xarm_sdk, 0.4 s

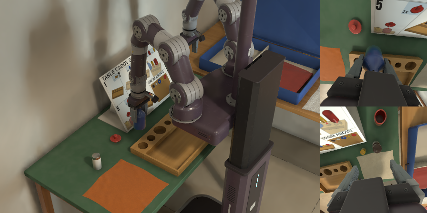R 400 -302 1034, 0 0 -100, 0 -100 0, 94. L 362 130 929, 0 1 -100, -4 -100 -1, 56. Base. Camera -749 1337 2293, 49 -61 -62, -78 -63 -1
right.set_servo_cartesian([400.4, -302.1, 1034.2, 180.0, 0.2, 0.0])
right.set_gripper_position(850)
left.set_servo_cartesian([362.4, 129.9, 929.3, -179.6, -0.2, -2.2])
left.set_gripper_position(509)
base.move(0.0, 0.0, 0.0)

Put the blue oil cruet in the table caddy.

right.set_servo_cartesian([400.3, -302.5, 1034.1, 180.0, 0.1, 0.0])
left.set_servo_cartesian([305.3, 71.5, 923.1, -180.0, 0.3, 2.7])
left.set_gripper_position(417)
